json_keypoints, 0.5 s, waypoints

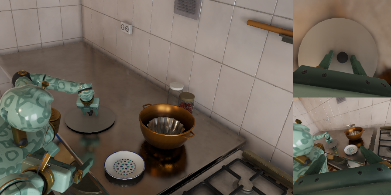R 394 -95 372, 14 94 -30, 98 -17 -9, 110. L 240 617 38, -3 43 -90, 100 9 1, 55. Camera 625 -634 881, -6 87 -49, 99 10 7
{"right": {"points": [377.6, -207.7, 407.9, 330.6, -83.3, 377.4, 458.2, -105.8, 366.0]}, "left": {"points": [243.3, 565.7, 146.8, 276.9, 620.2, 38.6, 202.3, 613.7, 38.1]}}

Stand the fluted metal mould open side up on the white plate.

{"right": {"points": [377.7, -207.6, 407.9, 330.7, -83.2, 377.4, 458.3, -105.7, 366.1]}, "left": {"points": [265.0, 551.6, 225.8, 299.9, 590.2, 111.4, 226.7, 604.7, 118.5]}}
